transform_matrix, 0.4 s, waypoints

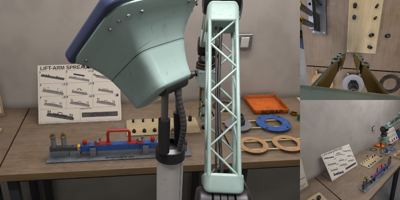R 657 -464 82, -2 3 -100, 85 -53 -3, 37. Base. Camera -490 549 869, 77 -48 -42, -53 -85 0
matrix: 0.532 0.847 -0.018 0.657 0.847 -0.531 0.027 -0.464 0.013 -0.030 -0.999 0.082; gripper: 0.037
base: 0.000 0.000 0.000

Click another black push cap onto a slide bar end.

matrix: 0.470 0.883 -0.004 0.673 0.883 -0.470 0.008 -0.495 0.005 -0.008 -1.000 0.048
